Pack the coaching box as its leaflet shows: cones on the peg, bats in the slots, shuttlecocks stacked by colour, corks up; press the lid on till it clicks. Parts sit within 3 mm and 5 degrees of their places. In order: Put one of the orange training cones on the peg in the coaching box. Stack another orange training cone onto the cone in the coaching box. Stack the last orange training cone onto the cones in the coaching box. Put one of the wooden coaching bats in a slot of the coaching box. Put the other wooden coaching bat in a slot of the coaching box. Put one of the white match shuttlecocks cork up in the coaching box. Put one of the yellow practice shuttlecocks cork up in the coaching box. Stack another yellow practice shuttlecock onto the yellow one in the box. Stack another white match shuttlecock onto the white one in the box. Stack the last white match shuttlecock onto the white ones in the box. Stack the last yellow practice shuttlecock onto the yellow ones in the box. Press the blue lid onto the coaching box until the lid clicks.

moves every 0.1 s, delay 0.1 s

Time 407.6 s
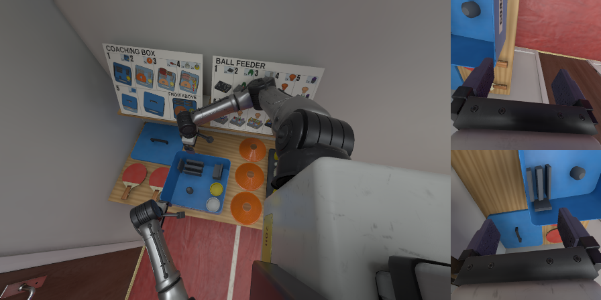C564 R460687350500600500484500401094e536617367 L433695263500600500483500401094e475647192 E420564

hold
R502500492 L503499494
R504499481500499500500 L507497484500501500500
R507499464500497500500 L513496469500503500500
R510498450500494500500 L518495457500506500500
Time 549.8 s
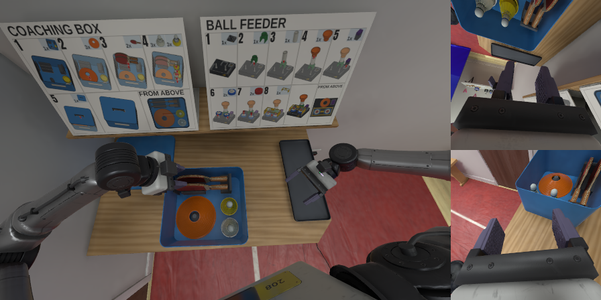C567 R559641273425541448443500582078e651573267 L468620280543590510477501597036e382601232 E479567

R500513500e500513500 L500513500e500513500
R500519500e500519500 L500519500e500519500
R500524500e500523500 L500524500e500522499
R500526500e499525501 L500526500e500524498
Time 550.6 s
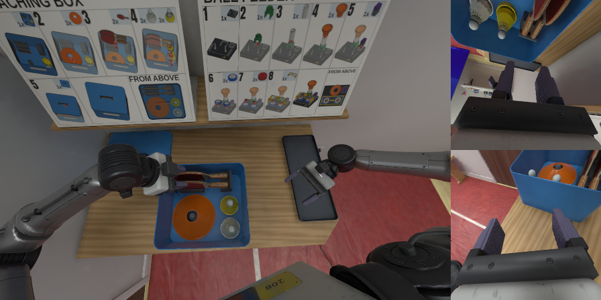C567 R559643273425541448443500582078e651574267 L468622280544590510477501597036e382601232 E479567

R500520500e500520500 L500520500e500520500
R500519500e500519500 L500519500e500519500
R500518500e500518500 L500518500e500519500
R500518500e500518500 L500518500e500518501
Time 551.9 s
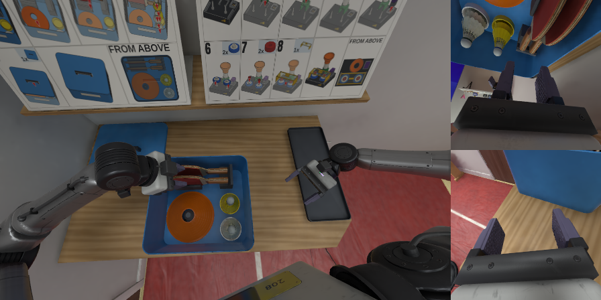C567 R559641273425541448443500582078e651573267 L468620280543590510477501597036e381601232 E479567

hold
L501500500e497492501
L502500500500501500500e493480503
Le492472504
L499499500e492470503
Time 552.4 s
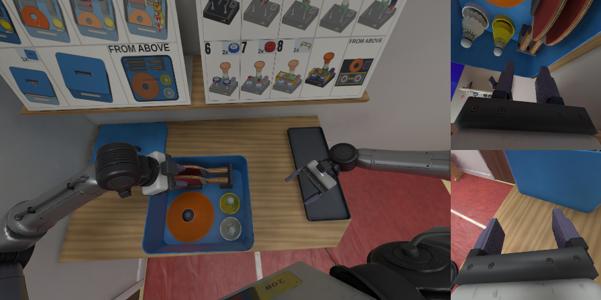C567 R559641273425541448443500582078e651573267 L468620280544590509477501597036e380597233 E479567

L498500500500499500500e492471501
L498500499e493479499
Le497488500
hold
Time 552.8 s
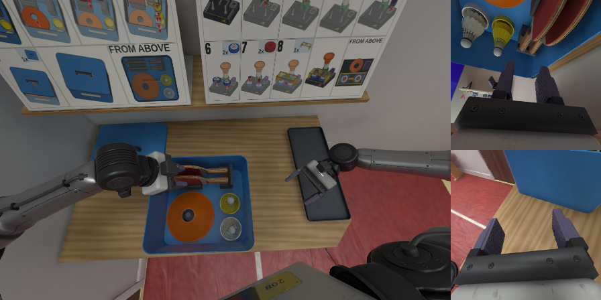C567 R559641273425541448443500582078e651573267 L467620280543590510476501597036e377585234 E479567

hold
L498501501500500500506
L488503504
L475506507500500502500
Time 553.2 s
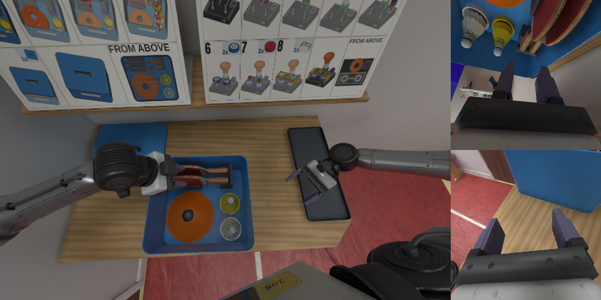C567 R559641273425541448443500582078e651573267 L467620280543590510477501597036e377584234 E479567

L458510511500501505500
L446515514499502509500
L440521514499503513500
L440526513499503516500
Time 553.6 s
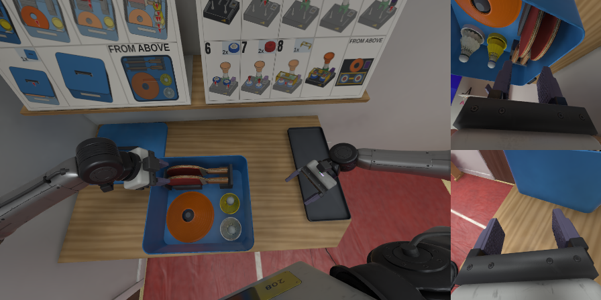C567 R559641273425541448443500582078e651573267 L451624284537592509478500598042e372583226 E479567

L442532511499503518500
L444537509499504518500
L445539509498504518500e500501499
L446539512498504518500
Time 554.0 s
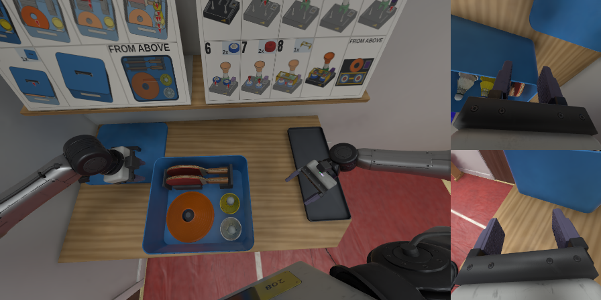C567 R559641273425541448443500582078e651573267 L426637289514599506484497599042e370584221 E479567

L449537521498504519500
L453535529497504519500
L460528541497504518500
L465522550498504517500
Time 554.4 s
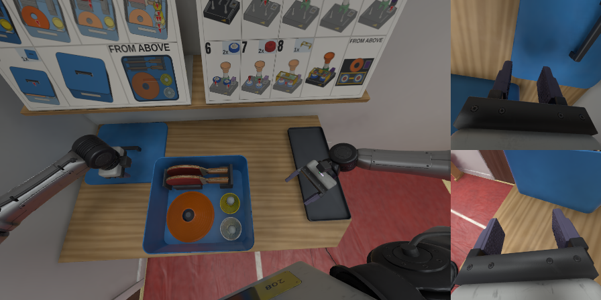C567 R559641273425541448443500582078e651573267 L403653297488599501490498599042e373586226 E479567

L470519554498503515500
L473517551499502511500
L480513540500502507500
L487509527
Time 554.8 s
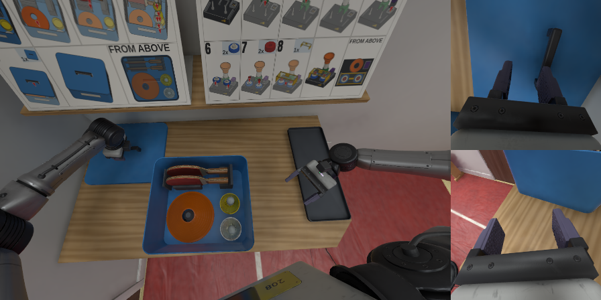C567 R559641273425541448443500582078e651573267 L389662318469595498495500600042e386591244 E479567

L494505514e512500513
Le504498505
hold
hold
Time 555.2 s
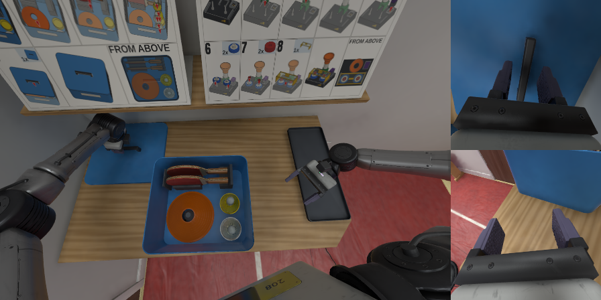C567 R559641273425541448443500582078e651573267 L385664325466594498496500600042e391592250 E479567

hold
hold
L501500501
L501500502
hold
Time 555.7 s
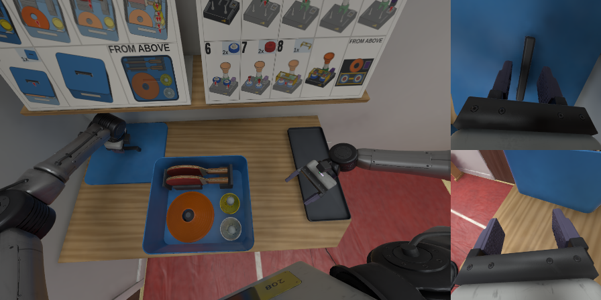C567 R559641273425541448443500582078e651573267 L385664325466594499496500600042e391592250 E479567

hold
hold
L500508499
L500516500
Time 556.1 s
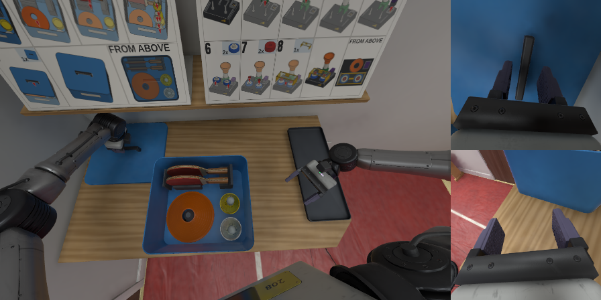C567 R559641273425541448443500582078e651573267 L386665325466594499496500600042e392592250 E479567

L501518500
L501515500
L500512500
L500509500
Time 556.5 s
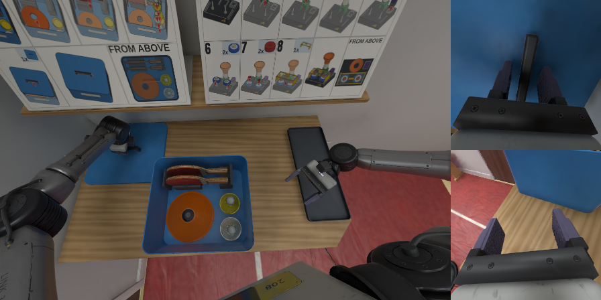C567 R559641273425541448443500582078e651573267 L386672325466594499496500600042e394596251 E479567

L500507500
L500506500
L500504500
hold
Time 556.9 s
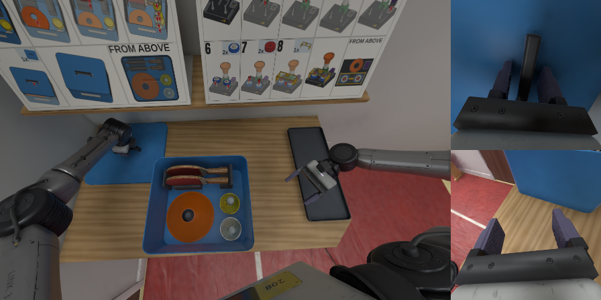C567 R559641273425541448443500582078e651573267 L386675325466594499496500600042e396598252 E479567

L500502500500500500465
hold
hold
hold
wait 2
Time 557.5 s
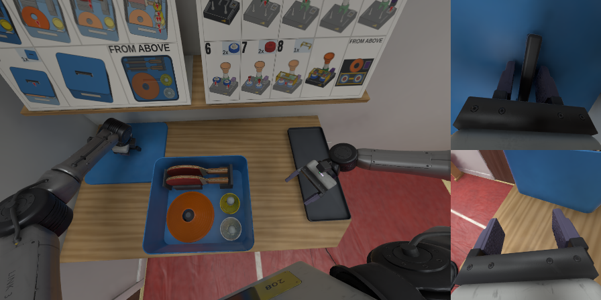C567 R559641273425541448443500582078e651573267 L386675325466594499496500600030e396598252 E479567

hold
hold
hold
hold
L500491498
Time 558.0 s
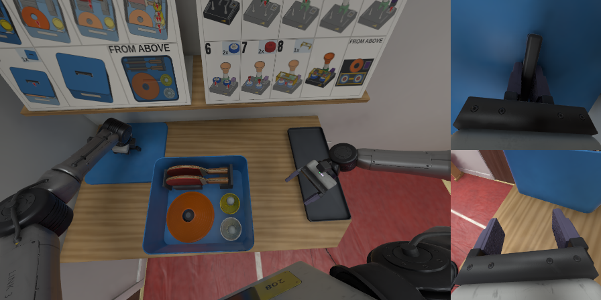C567 R559641273425541448443500582078e651573267 L386675325466594499496500600016e396598252 E479567

L500481495
L498472483
L498468468e465477471
L497466455e461474462
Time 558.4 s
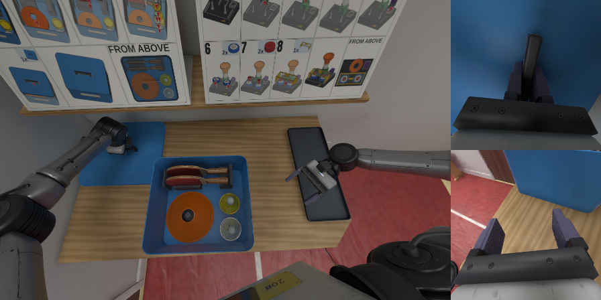C567 R559641273425541448443500582078e651573267 L386666320466594499496499600015e390594248 E479567

L498465449
L498465447
L498464447
L499464448
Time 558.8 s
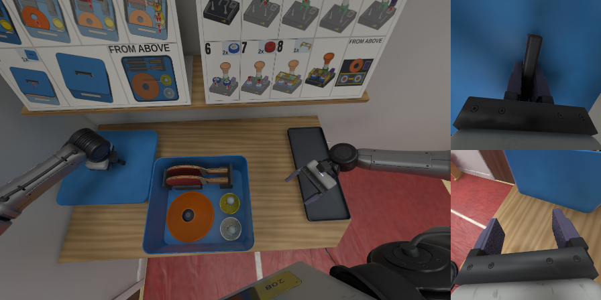C567 R559641273425541448443500582078e651573267 L385651299466594499496499600015e374584229 E479567

L502464449
L509462450
L517463453
L529465462e494483480
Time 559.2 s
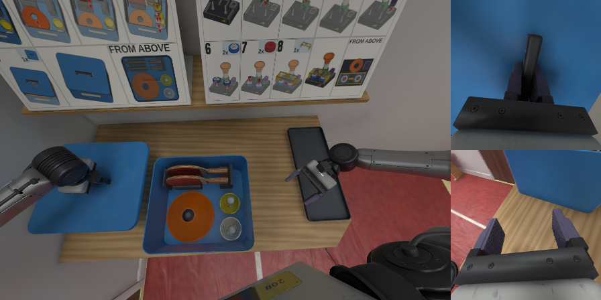C567 R559641273425541448443500582078e651573267 L388636277466594499496499600015e366576209 E479567

L540468473e499486499
L551474489
L558482502
L561488511
